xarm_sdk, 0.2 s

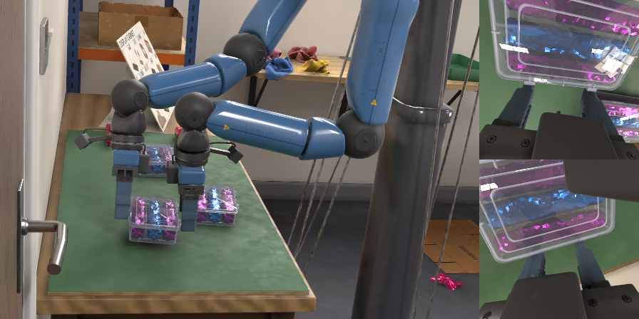R 532 152 64, 2 24 -97, 4 97 24, 44. L 403 162 61, -3 -12 -99, -5 -99 12, 66. Base. Camera 591 1504 639, -20 -93 -32, -98 17 10
right.set_servo_cartesian([532.0, 152.5, 64.2, 166.1, 0.9, 177.5])
right.set_gripper_position(398)
left.set_servo_cartesian([403.4, 162.1, 61.3, 173.1, 1.3, -2.8])
left.set_gripper_position(594)
base.move(0.0, 0.0, 0.0)

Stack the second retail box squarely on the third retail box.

right.set_servo_cartesian([512.3, 138.3, 90.2, 166.2, 0.1, 177.3])
right.set_gripper_position(395)
left.set_servo_cartesian([392.4, 148.1, 90.9, 173.2, 0.4, -3.0])
left.set_gripper_position(595)
base.move(-0.1, -0.2, 0.0)
